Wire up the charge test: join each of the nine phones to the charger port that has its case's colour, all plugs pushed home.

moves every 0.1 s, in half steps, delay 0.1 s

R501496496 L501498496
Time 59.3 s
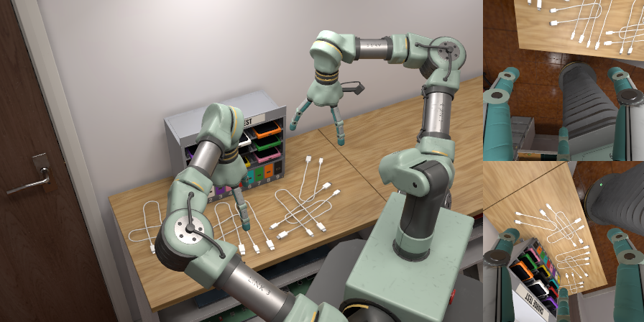C541 R547727548500600500450500413142t500418647i571541647m429541647e617674541 L483728476500600500550500587142t500582647i571459647m429459647e467682408

B501500496
B504501487
B508503473
B512504459
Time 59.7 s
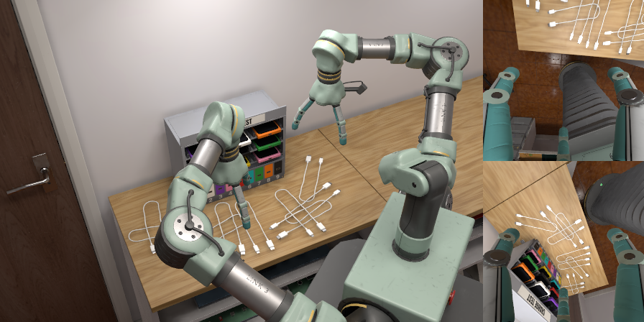C541 R550727549500600500448500415142t500418647i571541647m429541647e619674540 L484728478500600500552500586142t500582647i571459647m429459647e466682410

B516504447
B519505438
B521505431
B522506425
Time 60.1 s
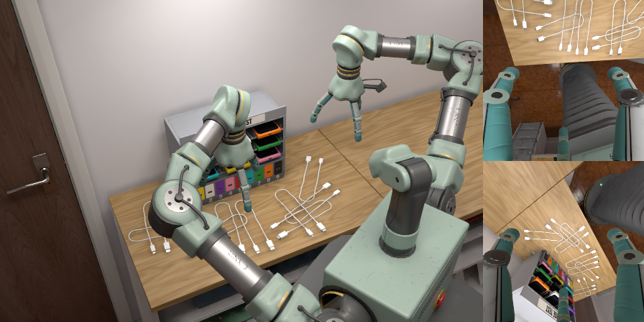C541 R564727554500600500435500424142t500418647i571541647m429541647e630674535 L488728494500600500565500576142t500582647i571459647m429459647e461683428

B523506422
B523506422
B522505425
R501498496 B521505431
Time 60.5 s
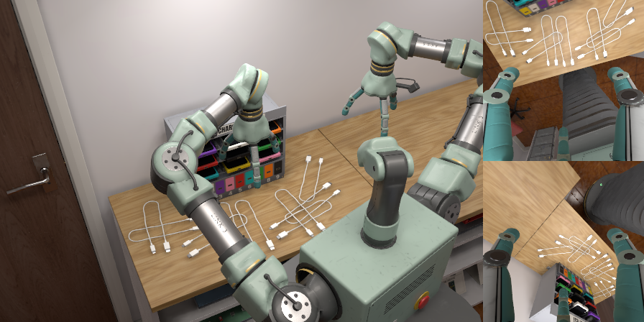C541 R587727556500600500420500441142t500418647i571541647m429541647e647674523 L499728515500600500580500560142t500582647i571459647m429459647e458682456

B519505438
B516504448
B512503459
B508502473
